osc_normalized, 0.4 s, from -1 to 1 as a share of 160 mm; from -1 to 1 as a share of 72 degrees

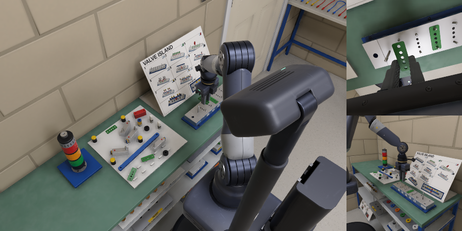R 426 -273 908, 0 0 -100, 2 -100 0, 21. Base. Camera -132 506 1904, 46 -46 -76, -71 -71 0

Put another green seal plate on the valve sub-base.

[-0.001, -0.002, -0.211, 0.000, 0.000, 0.000, 1.00, 0.000, 0.000, 0.000]
